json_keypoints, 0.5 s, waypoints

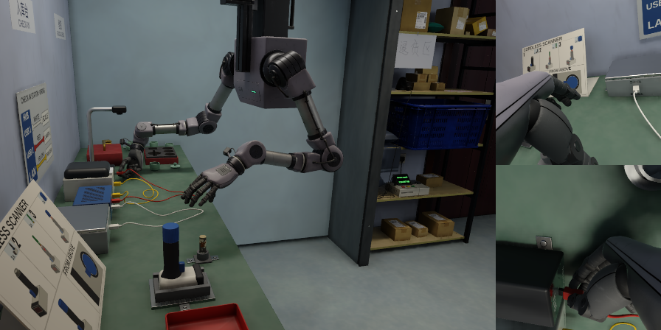R 529 -373 43, 64 75 -15, -16 -5 -98, 5, tips 14 37 123, 21 57 125, 5 57 125, -12 43 55, -28 40 51. L 377 308 139, 42 -20 -88, -84 -46 -30, 96, tips 15 12 123, 26 -105 124, 5 -106 125, -16 -106 122, -40 -102 103. Base. Camera 726 1392 569, -41 -87 -27, -91 42 3
{"right": {"points": [452.0, -463.7, 60.9, 530.7, -372.5, 55.6, 526.6, -373.8, 30.9], "thumb": [14.4, 37.1, 123.5], "index": [21.3, 57.1, 125.1], "middle": [5.0, 57.2, 124.9], "ring": [-11.8, 42.8, 55.3], "little": [-27.8, 40.4, 51.0]}, "left": {"points": [326.4, 331.5, 245.3, 328.7, 281.4, 121.9, 425.9, 334.3, 156.7], "thumb": [15.0, 12.0, 123.1], "index": [25.9, -105.4, 124.4], "middle": [5.0, -106.2, 125.3], "ring": [-16.1, -106.4, 121.7], "little": [-39.7, -102.0, 103.2]}, "base": [0.0, 0.0, 0.000]}

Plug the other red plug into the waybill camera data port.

{"right": {"points": [459.4, -462.7, 63.5, 538.0, -371.8, 55.8, 534.8, -372.9, 36.1], "thumb": [20.3, 73.2, 103.5], "index": [19.3, 37.2, 116.2], "middle": [5.0, 39.7, 115.4], "ring": [-11.5, 41.6, 56.2], "little": [-27.8, 40.4, 51.1]}, "left": {"points": [327.2, 331.6, 245.6, 329.6, 281.4, 122.1, 426.8, 334.3, 157.0], "thumb": [15.0, 11.9, 123.1]}, "base": [-0.2, 0.5, 0.001]}
